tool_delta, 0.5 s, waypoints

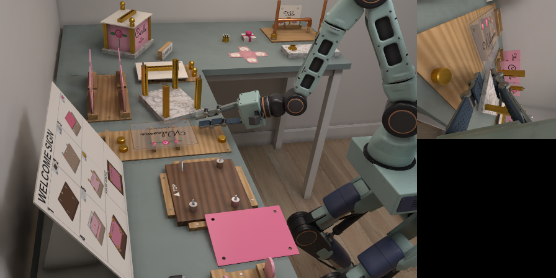R 28 709 1133, -93 36 13, -37 -93 -9, 24. Base. Camera 761, 3 57 82, 100 -6 0

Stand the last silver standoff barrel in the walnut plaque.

R517551521502506522500 B500500500
